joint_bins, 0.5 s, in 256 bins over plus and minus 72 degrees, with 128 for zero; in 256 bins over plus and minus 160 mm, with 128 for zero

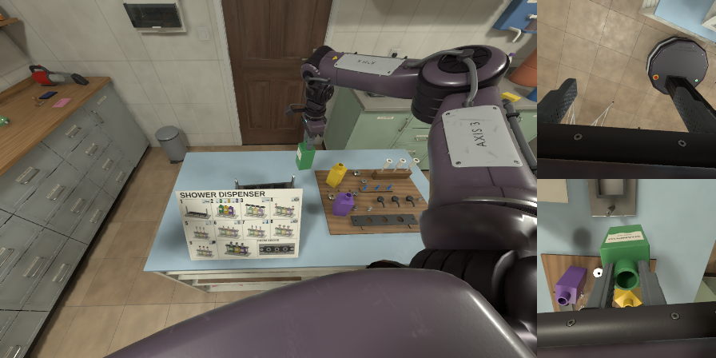R joints 108 36 -123 64 -77 23 34, 597 -330 286, 0 0 -100, 99 -13 0, 26. L joints 17 137 -18 112 -75 43 103, 326 485 457, 0 0 -100, 0 -100 0, 110. Torso joints 910. Base. Head -17 52. Camera 128 -21 754, 59 -19 -79, -30 -95 0

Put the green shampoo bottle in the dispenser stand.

125 104 127 132 138 130 82 0 128 128 128 128 128 128 128 255 128 128 128 128 128 128
